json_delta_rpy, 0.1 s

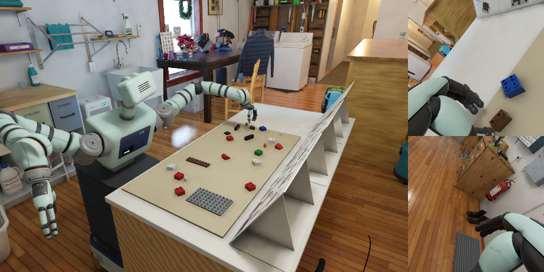R 449 -535 968, 0 1 -100, 86 -51 0, 81, tips 13 -10 103, 20 89 104, 6 90 105. L 470 664 870, 0 0 -100, -16 -99 0, 30, tips 13 -18 104, 20 -61 105, 5 -61 105. Base. Camera 1102 -741 1459, -53 74 -41, 82 57 -2

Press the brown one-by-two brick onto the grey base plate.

{"right": {"position": {"x": -0.6, "y": 0.1, "z": 0.3}}, "left": {"position": {"x": -0.5, "y": 0.1, "z": 0.2}, "grip": 0.38}, "base": {"forward": 1.3, "left": -8.6, "turn_left": 0.2}}
